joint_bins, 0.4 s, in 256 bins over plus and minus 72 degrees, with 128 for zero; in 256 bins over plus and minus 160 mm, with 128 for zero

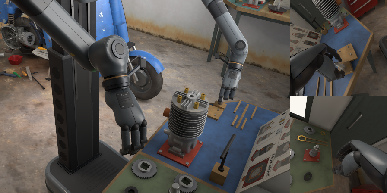R joints 82 83 -122 115 26 -42 110, 557 -338 263, -1 0 -100, 94 -34 -1, 28, tips 17 24 124, 26 69 125, 6 69 125, -15 69 121. L joints 30 58 -61 67 122 -41 -86, 492 348 49, -1 -1 -100, -40 92 -1, 16, tips 17 -23 123, 26 -69 125, 6 -44 75, -13 -40 66. Torso joints 856. Base. Camera 910 -750 755, -52 66 -55, 75 66 9

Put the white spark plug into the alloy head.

128 128 128 128 128 128 128 74 128 128 128 128 128 128 128 128 128 128 128 128 128 125 129 123 128 127 125 14 128 121 127 127 135 127 128 128 125 128 128 126 128 128 128 128
